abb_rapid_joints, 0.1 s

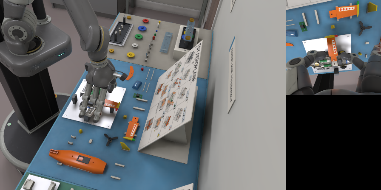R joints -51 14 -47 126 8 48 52, 484 68 100, 8 6 -99, 28 -96 -3, 41, tips 0 -33 158, 30 122 160, 0 31 160, -30 125 157. Torso joints 654. Base. Camera 1006 -385 887, -40 53 -75, 75 66 7
MoveAbsJ [-50.8,13.8,-47.2,126.4,7.6,47.5,51.5], vmax, fine, tool0;
g_MoveTo 41.3;
Set_thumb [0.0,-33.2,157.7];
Set_index [30.3,121.9,159.5];
Set_middle [0.0,31.4,160.2];
Set_ring [-30.3,124.5,157.2];
Set_torso [654.2];
Set_base [0.0,0.0,0.0];

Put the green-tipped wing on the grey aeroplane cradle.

MoveAbsJ [-54.2,17.5,-53.1,118.2,5.9,57.5,65.7], vmax, fine, tool0;
g_MoveTo 41.1;
Set_thumb [0.0,-33.3,158.0];
Set_index [30.3,125.6,156.0];
Set_middle [0.0,32.0,160.1];
Set_ring [-30.3,123.7,157.3];
